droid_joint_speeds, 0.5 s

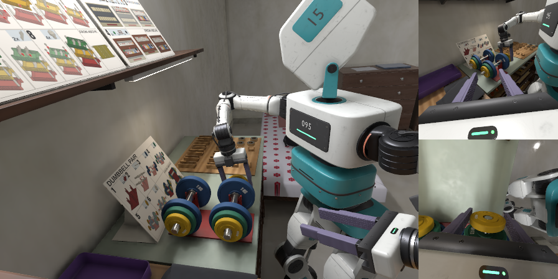R joints 93 54 -101 123 98 -80 7, 330 -182 88, -17 11 -98, -85 48 20, 93. L joints 79 116 -85 123 -15 60 -88, 325 285 285, 36 -88 -30, -93 -38 0, 64. Torso joints 352. Base. Camera 638 640 695, -22 -89 -40, -96 28 -10

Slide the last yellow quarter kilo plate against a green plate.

[0.02, -0.15, 0.00, -0.10, 0.03, 0.01, 0.05, 0.38, 0.00, 0.00, 0.01, 0.00, 0.00, 0.01, 0.01, 0.50, -0.004, 0.000, 0.000, 0.000]
